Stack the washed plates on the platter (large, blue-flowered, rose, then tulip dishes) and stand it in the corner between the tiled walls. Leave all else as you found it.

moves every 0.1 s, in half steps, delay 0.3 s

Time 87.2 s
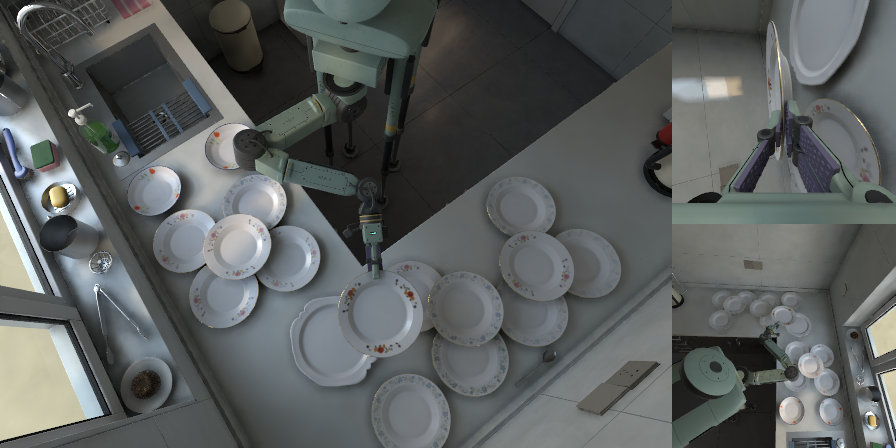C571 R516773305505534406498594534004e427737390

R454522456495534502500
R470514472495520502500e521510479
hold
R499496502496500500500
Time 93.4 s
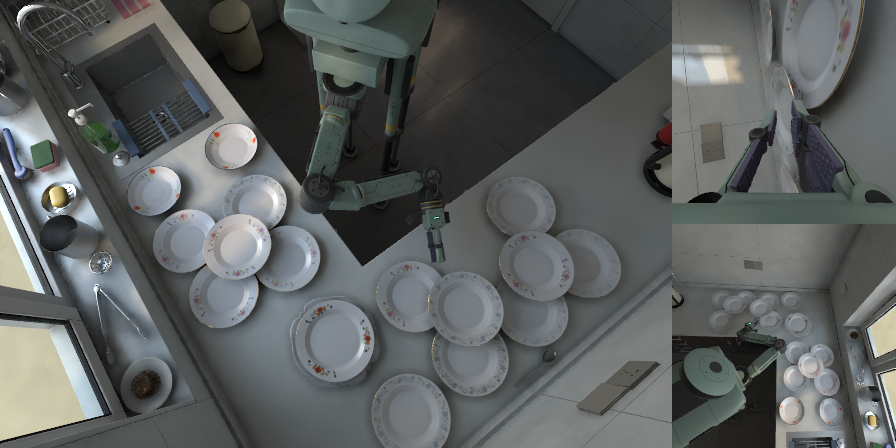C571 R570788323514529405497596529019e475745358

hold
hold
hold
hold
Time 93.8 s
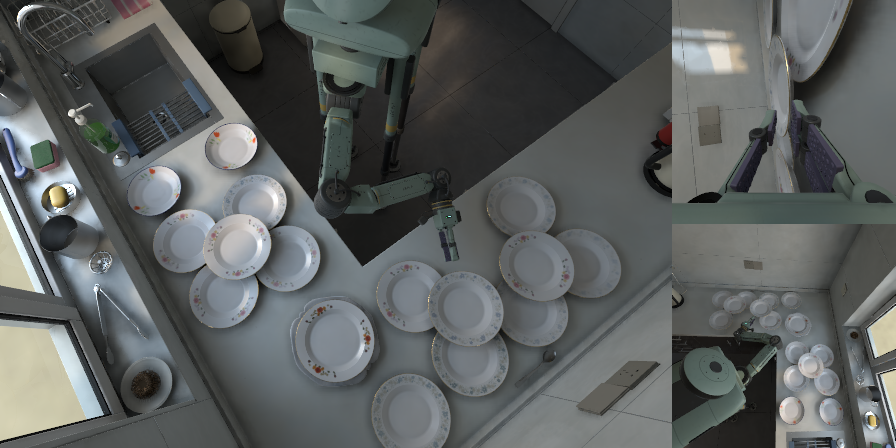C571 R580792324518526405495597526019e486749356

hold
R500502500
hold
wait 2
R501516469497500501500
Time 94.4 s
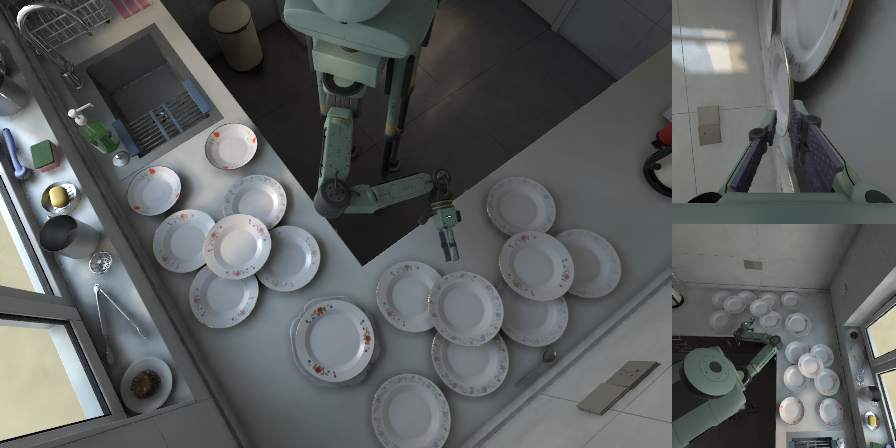C571 R580792324518526405495596526019e486749356

R504530440496500503500
R505528434
R507514447e500502500
R507506458e504496500
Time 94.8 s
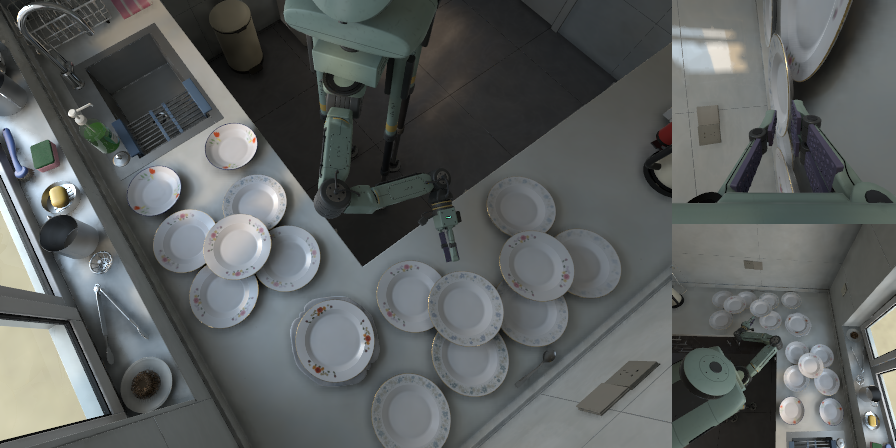C571 R580794320518525405495597525019e486751356

R507504472500498500481
R503500486
hold
hold
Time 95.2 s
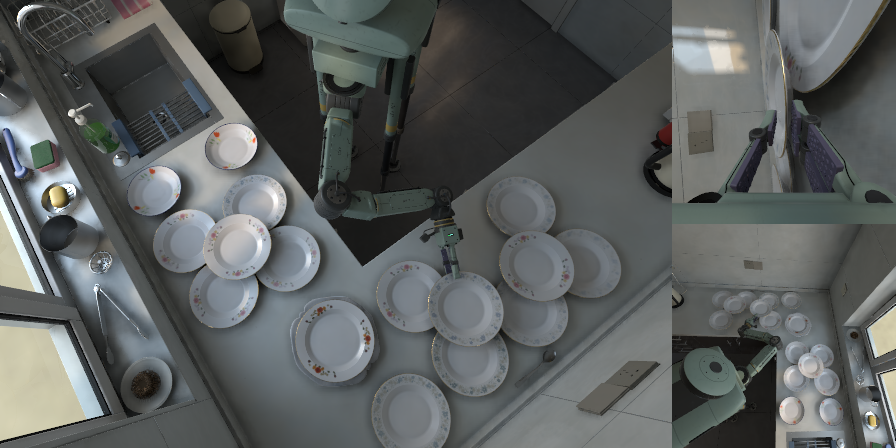C571 R581797310518525405494597524019e486751356

R498494499
R488478498500502500500
R472460493500504500500
R443450487498508499500
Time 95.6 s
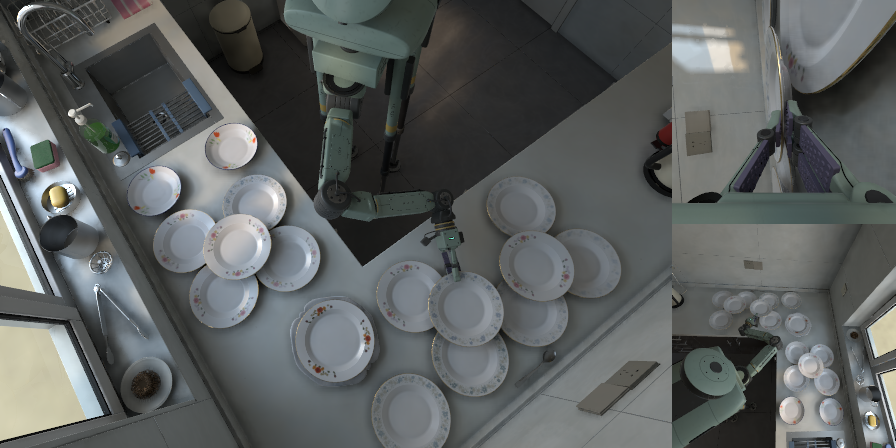C571 R582797308518525405494597524004e486751356

R418452479497514498500e437466515
R400460474498520499500e437470518
R398468470498524499500e446478518
R398480470501528498500e456488517
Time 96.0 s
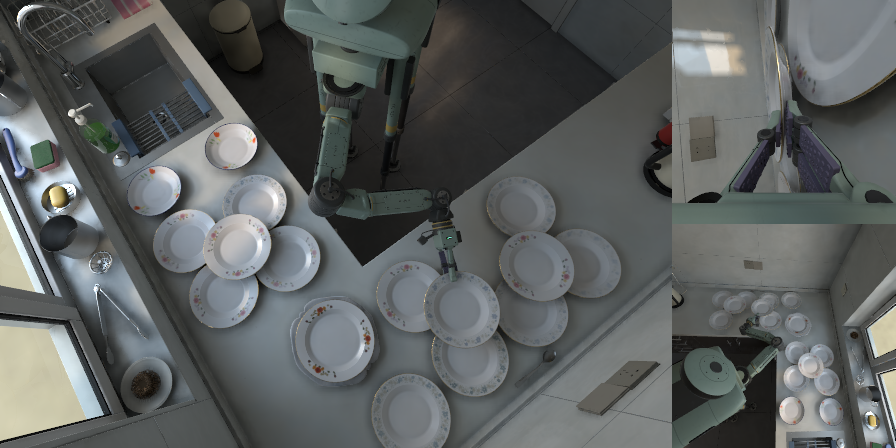C571 R576791307516527405495596527004e480747357

R396484469501532498500e459492516
R394486468500534500500e467496514
R392490467500536500500e467496514
R395494466501534498500e470500513
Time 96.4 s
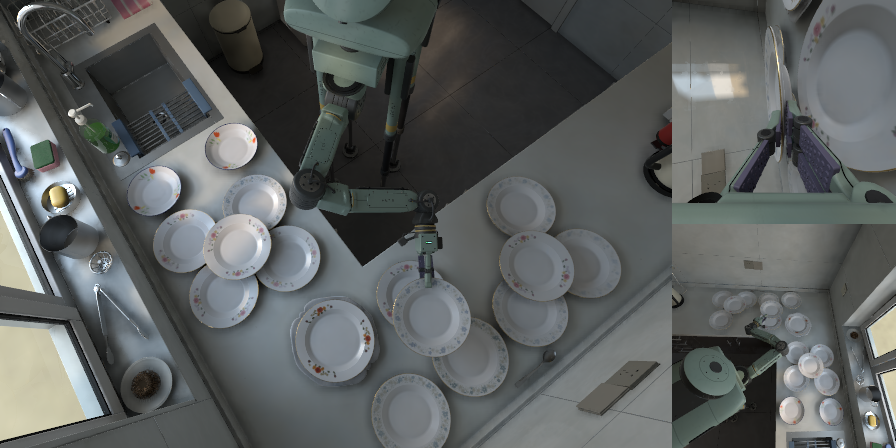C571 R552785300497530405501595530004e466741362

R397498467501532498500e470504513
R395504466500530500500e466504515
R395508466499526502500e465504517
R397512467499522502500e461506520
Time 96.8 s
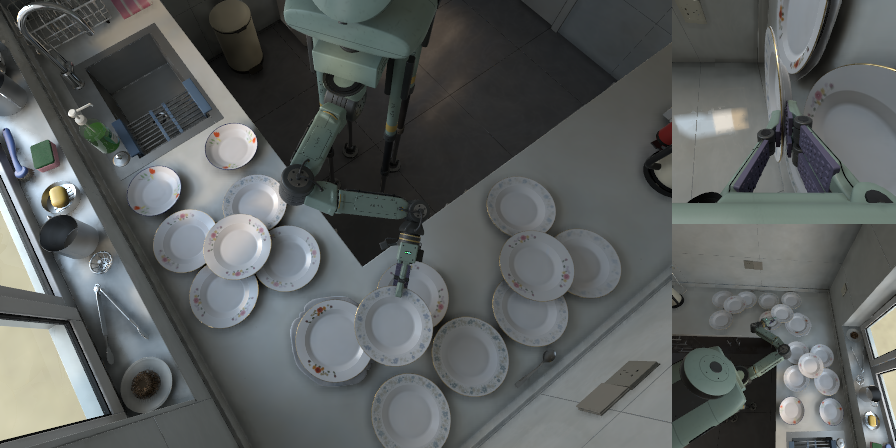C571 R529783293473533409510594531004e458741365

R404518471499518502500e464508519
R422526479499510502500e470510517
R446530486499506502500
R473520494497502501500
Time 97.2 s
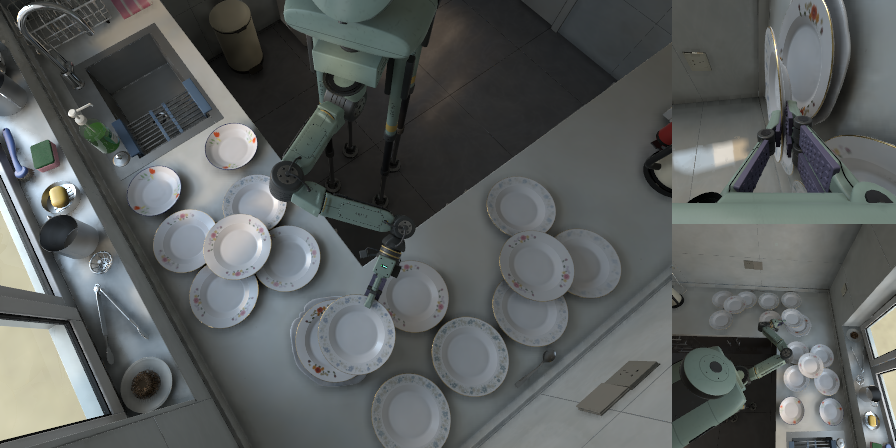C571 R510785286459534416515594531004e452742368

hold
hold
hold
R500498500496500503500
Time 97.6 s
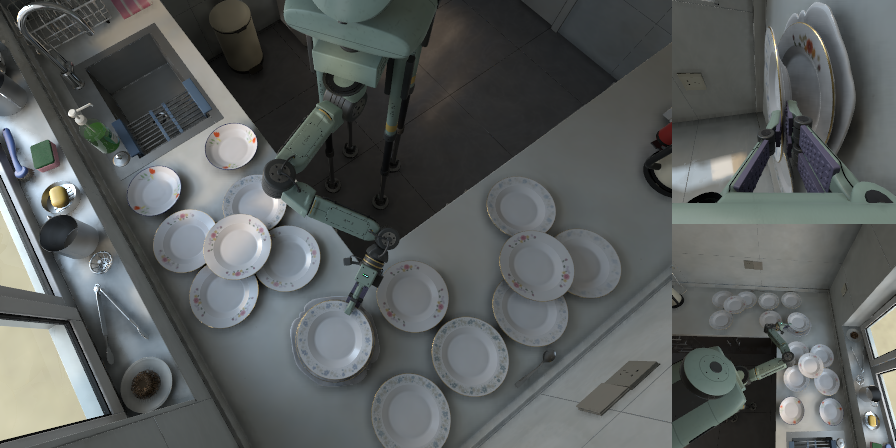C571 R497791282454535418517594531004e447745370

hold
R500504500
R502516501
R502522501
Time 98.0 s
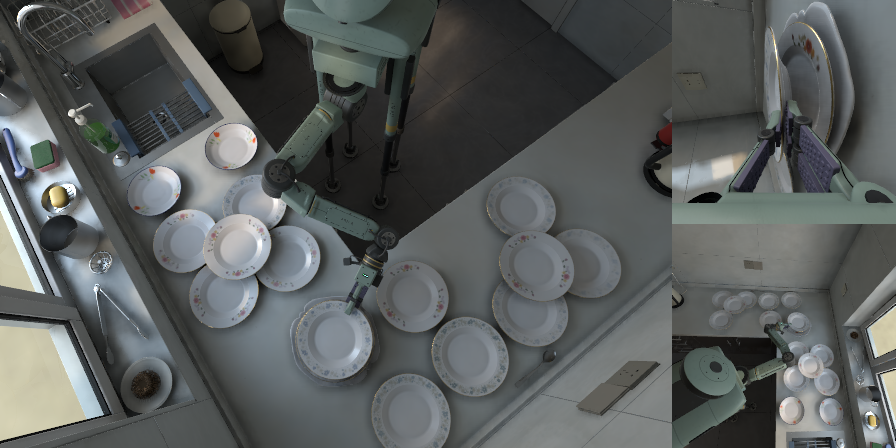C571 R498791282455535418517594530004e447745370

R502520501
R499510502
R499506502
R500502500500500500514
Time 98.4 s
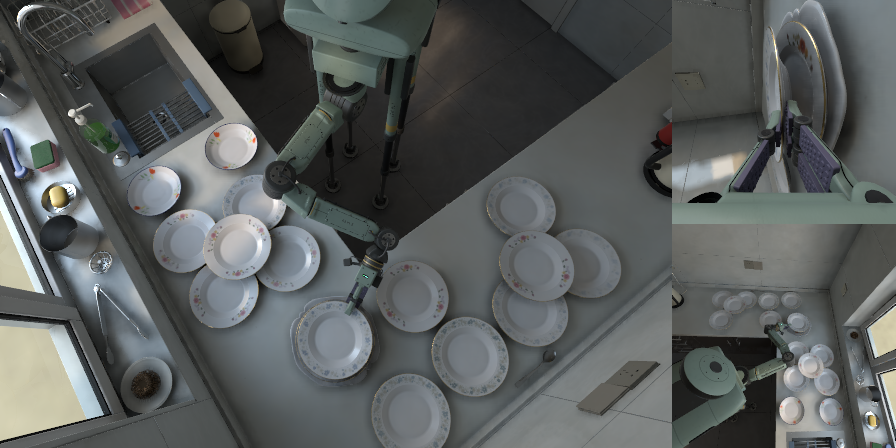C571 R498795282454534418516594530004e448747370

R500500500500500500511
R500500500
hold
R499498497506500497506
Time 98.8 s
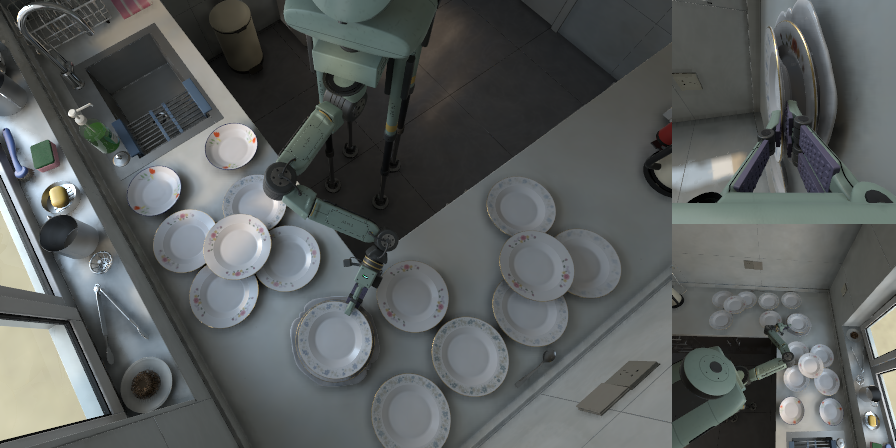C571 R498796283455535418517594531006e447748370

R497494496520500488500
R496492495530500483500e487482511
R497496496534500480500e491484509
R499500497534500480500
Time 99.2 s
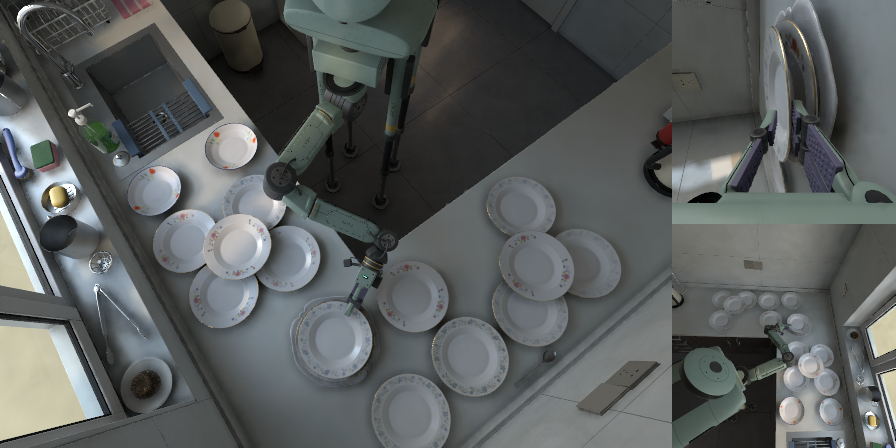C571 R498796282455537419517593532017e447748370

R499502497534500480500
R503500504527500485500
R507498513
R512498523
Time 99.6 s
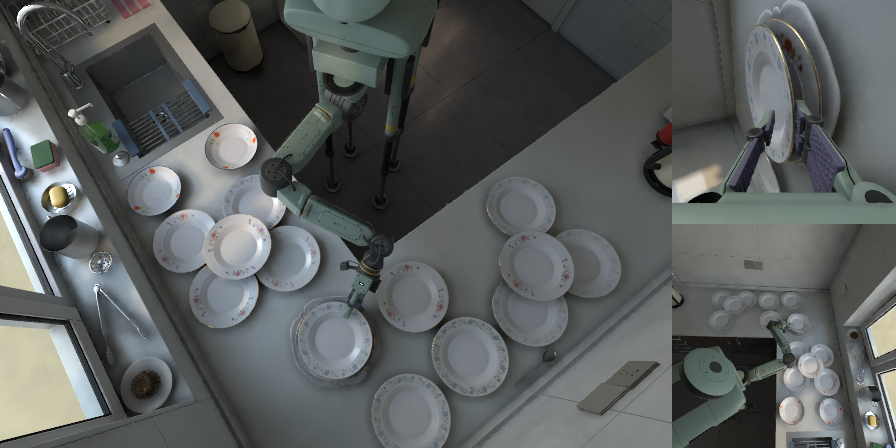C571 R497795282462563432531578555024e445746372

R515496527
R519494536e499490502
R526494547500500500500e502486501
R545490550500498500496e510490494
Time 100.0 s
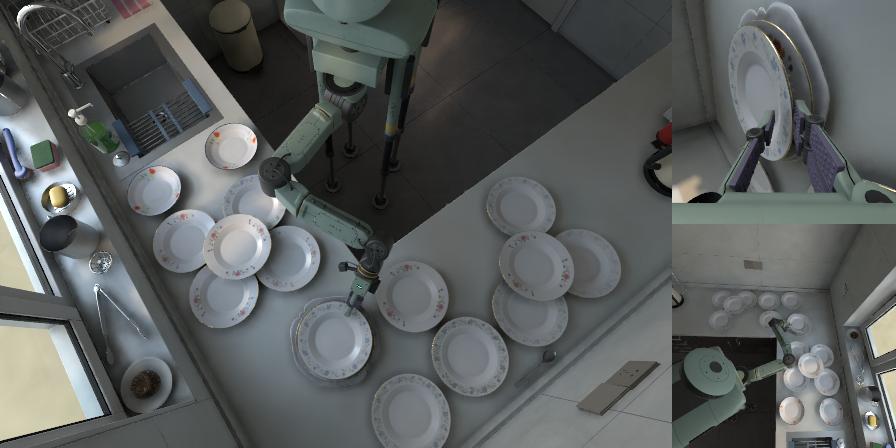C571 R499795285466571438534571562023e444746372

R568482543497496501500e531490481
R586476523494494503500e553490468
R598482502491492504500e567488462
R600488485488490505500
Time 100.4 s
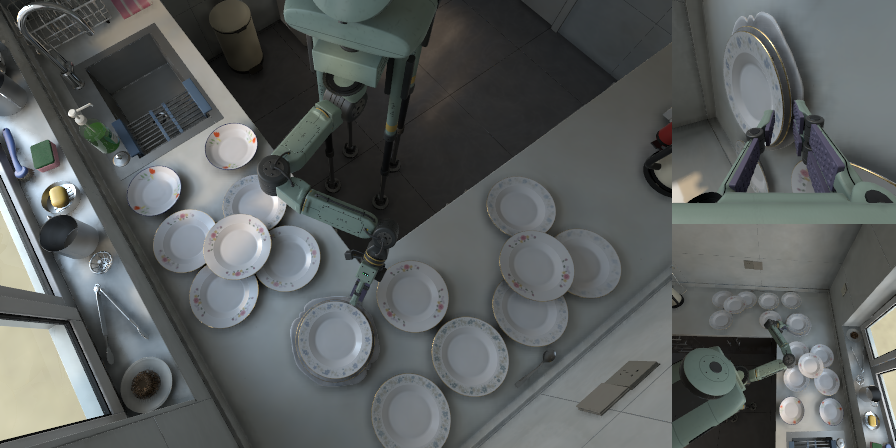C571 R506793294466570437534571562022e447743371

R600492476486488504500
R603494475482486504500
R604498478481484505500e577500472
R602500481478482506500e577498477
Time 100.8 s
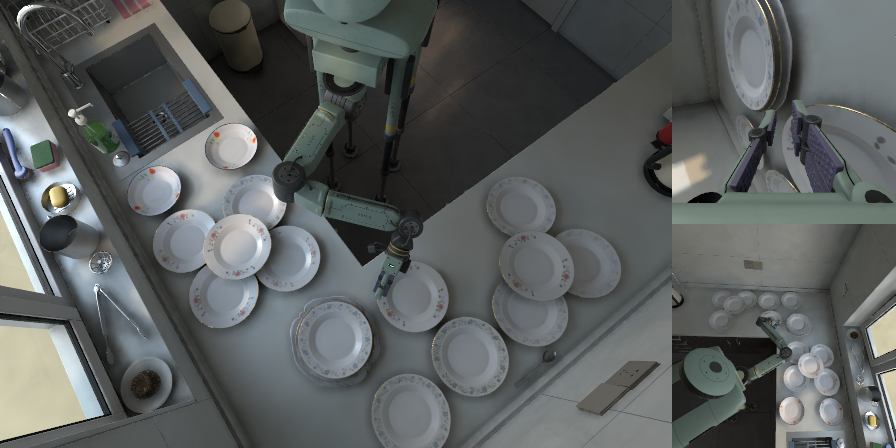C571 R527790294468564430527577558019e462742363

R605500485478480506500
R607504493476480505500
R606508502476478507500
R604510507477480508500e574510491
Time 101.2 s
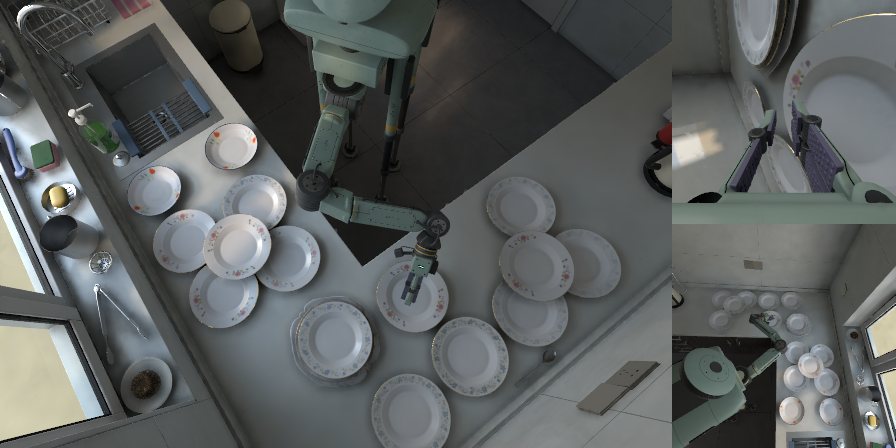C571 R546789290474554420520584551019e475742359

R602512511478480506500e579510494
R600518510479482504500e573518497
R594528504484484505500e576530499
R577534493488490505500e570532502
